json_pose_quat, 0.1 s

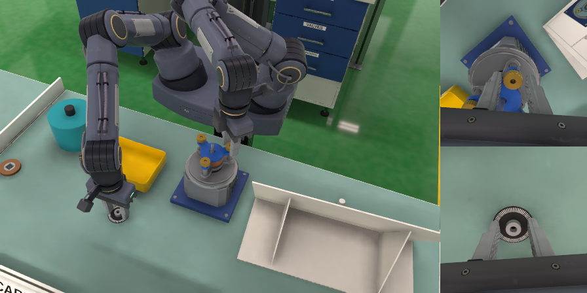R 613 -81 16, 0 0 -100, 0 -100 0, 36. L 422 152 179, 0 0 -100, 69 73 0, 31. Base. Camera 1066 335 916, -64 -21 -74, -36 93 4
{"right": {"position": [0.613, -0.081, 0.016], "rotation": [0.001, 1.000, 0.002, -0.002], "gripper": 0.036}, "left": {"position": [0.422, 0.152, 0.179], "rotation": [0.001, 0.371, 0.929, 0.001], "gripper": 0.031}, "base": [0.000, 0.000, 0.000]}

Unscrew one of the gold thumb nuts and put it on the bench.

{"right": {"rotation": [0.001, 1.000, 0.002, -0.001]}, "left": {"rotation": [0.000, 0.591, 0.806, 0.000]}}
